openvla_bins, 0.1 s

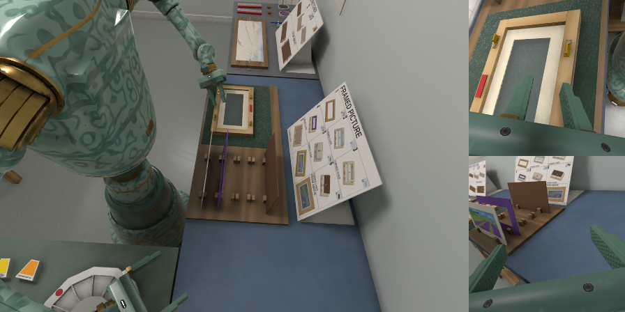R -156 287 603, 76 -37 54, 63 63 -45, 110. L -66 -238 1096, 30 94 15, -90 23 37, 36. Base. Camera 799, 4 -60 -80

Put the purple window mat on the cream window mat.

128 128 128 128 128 128 255 128 128 128 128 128 128 84 128 128 128
